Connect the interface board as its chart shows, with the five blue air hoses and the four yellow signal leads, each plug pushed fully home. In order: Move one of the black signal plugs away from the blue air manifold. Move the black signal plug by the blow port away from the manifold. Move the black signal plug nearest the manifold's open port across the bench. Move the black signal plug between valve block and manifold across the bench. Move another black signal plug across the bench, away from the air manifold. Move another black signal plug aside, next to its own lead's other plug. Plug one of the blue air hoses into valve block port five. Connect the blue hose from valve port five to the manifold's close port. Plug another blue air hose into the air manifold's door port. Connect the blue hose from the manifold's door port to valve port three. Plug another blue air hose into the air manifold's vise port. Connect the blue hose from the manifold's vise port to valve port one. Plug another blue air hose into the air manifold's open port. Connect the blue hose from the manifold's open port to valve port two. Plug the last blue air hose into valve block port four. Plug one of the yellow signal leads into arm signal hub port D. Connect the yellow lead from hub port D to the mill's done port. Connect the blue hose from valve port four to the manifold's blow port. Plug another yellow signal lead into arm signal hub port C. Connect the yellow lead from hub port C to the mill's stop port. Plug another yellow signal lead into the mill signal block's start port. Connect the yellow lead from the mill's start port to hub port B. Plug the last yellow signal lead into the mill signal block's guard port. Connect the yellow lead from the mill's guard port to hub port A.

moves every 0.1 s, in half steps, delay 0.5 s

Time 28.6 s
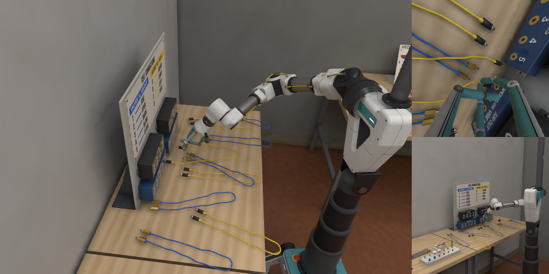C537 R481745550451586514417449524024t500541669i507503699m494503699e589680594

R608494568501540498500
R608500568500540500500
R607506567500538500500
R607510567500538500500
R607512567501538498500
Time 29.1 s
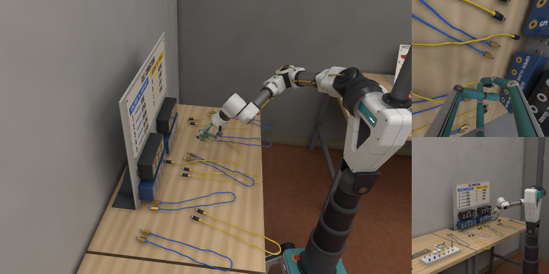C537 R503742565457586527427450546024t500541669i507503699m494503699e602675604

R607514567501538498500
R604522565501538498500
R597534563500534500500
R579552550500524500500
R560564537
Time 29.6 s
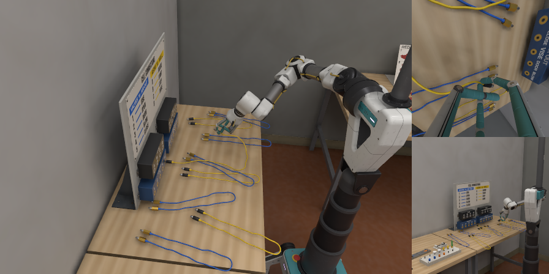C537 R523743578465586536441450563024t500541669i507503699m494503699e615666612

R540562523
R527550514500502497500
R517532507
R507514500500500500500
hold
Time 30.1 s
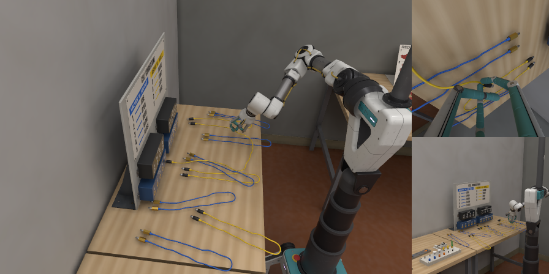C537 R543749591474586543457450575024t500541669i507503699m494503699e625654617

hold
hold
hold
hold
Ri509505500m491505500
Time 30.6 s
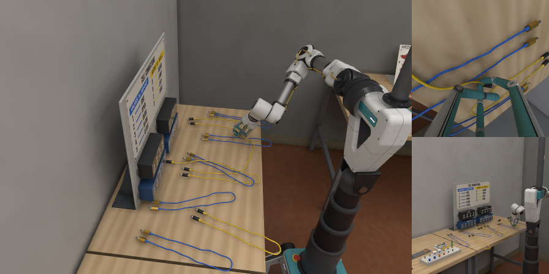C537 R548758595476587544459450576024t500541669i507503699m494503699e627655617

Ri513507500m487507500
Ri512506499m488506499
Ri507503500m493503500
Ri497499501m502499501
Ri495498501m504498501
